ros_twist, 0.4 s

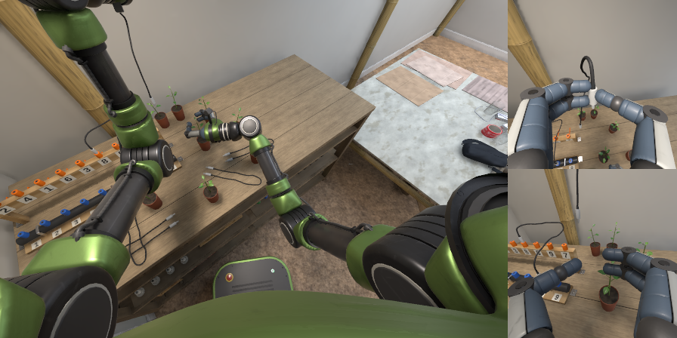R 647 147 1084, 70 69 -17, 70 -71 0, 27, tips 0 -23 130, 12 21 131, -12 21 131. L 716 232 1434, 88 32 -34, 32 -95 -6, 5, tips 0 12 128, 12 -10 131, -12 -10 130. Base. Camera 102 -8 1608, 50 -7 -86, -13 -99 0

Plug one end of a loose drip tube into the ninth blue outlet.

right_twist: {linear: {x: 0.016, y: 0.044, z: 0.017}, angular: {x: -0.03, y: 0.07, z: 0.00}}
right_gripper: {position: 0.026}
right_thumb: {thumb_x: 0.000, thumb_y: 0.000, thumb_z: 0.000}
right_index: {index_x: 0.000, index_y: 0.000, index_z: 0.000}
right_middle: {middle_x: 0.000, middle_y: 0.000, middle_z: 0.000}
left_twist: {linear: {x: 0.000, y: 0.000, z: 0.000}, angular: {x: 0.00, y: 0.00, z: 0.00}}
left_gripper: {position: 0.000}
left_thumb: {thumb_x: 0.000, thumb_y: 0.000, thumb_z: 0.000}
left_index: {index_x: 0.000, index_y: 0.000, index_z: 0.000}
left_middle: {middle_x: 0.000, middle_y: 0.000, middle_z: 0.000}
cmd_vel: {linear: {x: 0.000, y: 0.000}, angular: {z: 0.000}}
